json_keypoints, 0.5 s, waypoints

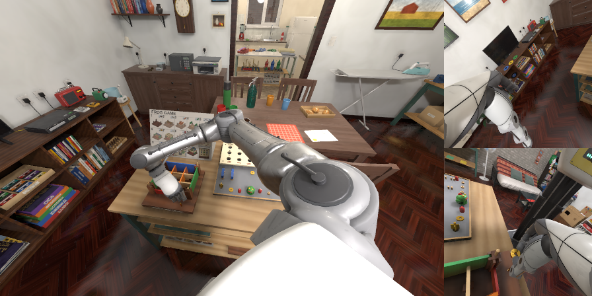R 498 -152 117, -1 -16 -99, -100 2 1, 6, tips 17 35 122, 18 68 124, 7 47 72, -12 41 66. L 353 421 492, -1 0 -100, -97 -26 1, 104, tips 9 10 133, 25 -112 135, 6 -113 135, -11 -113 131. Base. Head -42 42. Camera 117 -53 719, 55 -50 -67, -67 -74 0
{"right": {"points": [499.3, -133.8, 235.3, 510.9, -152.8, 116.6, 484.4, -152.2, 116.9], "thumb": [17.1, 34.7, 121.9], "index": [18.3, 67.6, 123.6], "middle": [6.9, 47.2, 71.5], "ring": [-11.5, 41.3, 66.5]}, "left": {"points": [353.7, 420.7, 611.5, 293.3, 404.7, 491.9, 412.8, 436.5, 491.2], "thumb": [8.8, 9.9, 133.1], "index": [24.9, -112.5, 134.8], "middle": [6.5, -112.6, 135.3], "ring": [-11.4, -113.2, 131.3]}, "base": [0.0, 0.0, 0.000], "head": [-0.733, 0.734]}

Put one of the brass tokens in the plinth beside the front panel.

{"right": {"points": [504.6, -118.2, 192.7, 513.7, -136.4, 74.0, 493.7, -136.2, 74.1], "thumb": [17.7, 38.5, 121.1], "index": [18.9, 63.8, 122.2], "middle": [6.9, 47.2, 72.0], "ring": [-11.5, 41.2, 66.6]}, "left": {"points": [353.6, 420.2, 611.8, 293.2, 404.2, 492.1, 412.8, 436.0, 491.4]}}
